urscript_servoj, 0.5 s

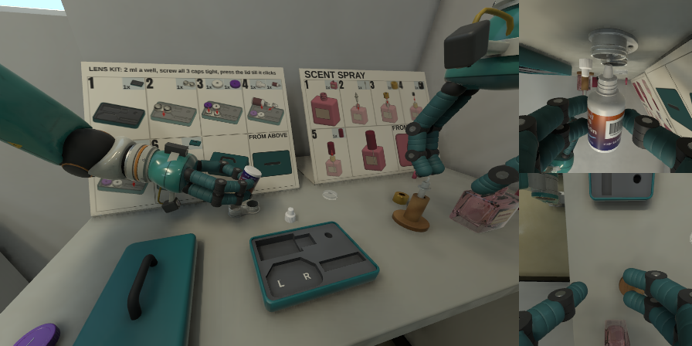R joints 102 100 -87 142 96 -75 60, 313 -289 131, -1 0 -100, 100 6 -1, 32, tips 0 -25 145, 12 24 147, -12 24 147. L joints 108 39 -129 85 -129 -48 120, 464 -63 66, -13 -95 -27, 99 -14 0, 26, tips 0 22 145, 12 -21 146, -12 -21 146. Torso joints 445. Base. Head -14 26. Camera 194 -23 216, 87 -22 -44, -25 -97 0
servoj([1.7859, 1.7427, -1.5180, 2.4739, 1.6838, -1.3095, 1.0446]) # right
rq_move(190) # right
set_thumb([0.000, -0.025, 0.145]) # right
set_index([0.012, 0.024, 0.147]) # right
set_middle([-0.012, 0.024, 0.147]) # right
servoj([1.8764, 0.6744, -2.2508, 1.4913, -2.2432, -0.8351, 2.0997]) # left
rq_move(203) # left
set_thumb([0.000, 0.022, 0.145]) # left
set_index([0.012, -0.021, 0.146]) # left
set_middle([-0.012, -0.021, 0.146]) # left
set_torso([0.445])
set_base([0.000, 0.000, 0.0000])
set_head([-0.2487, 0.4503])

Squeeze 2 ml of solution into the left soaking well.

set_thumb([0.000, -0.026, 0.146]) # right
rq_move(232) # left
set_thumb([0.000, 0.009, 0.140]) # left
set_index([0.012, -0.010, 0.142]) # left
set_middle([-0.012, -0.012, 0.144]) # left
set_head([-0.2490, 0.4485])
